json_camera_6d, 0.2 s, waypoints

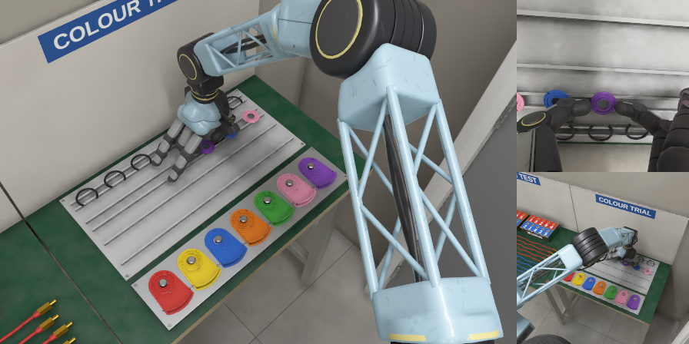R -129 -65 1199, -7 59 81, -72 53 -45, 36, tips 0 -30 158, 30 125 157, 0 29 160, -30 124 157. Camera 951, 6 -58 -81
{"arm": {"position": [-0.129, -0.065, 1.199], "rotation": [0.692, 0.612, -0.383, -0.718, 0.529, -0.452], "gripper": 0.036, "thumb": [0.000, -0.030, 0.158], "index": [0.030, 0.125, 0.157], "middle": [0.000, 0.029, 0.160], "ring": [-0.030, 0.124, 0.157]}}

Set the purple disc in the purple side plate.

{"arm": {"position": [-0.128, -0.064, 1.200], "rotation": [0.692, 0.612, -0.383, -0.718, 0.529, -0.451], "gripper": 0.020, "thumb": [0.000, -0.028, 0.158], "index": [0.030, 0.124, 0.157], "middle": [0.000, 0.024, 0.160], "ring": [-0.030, 0.124, 0.157]}}
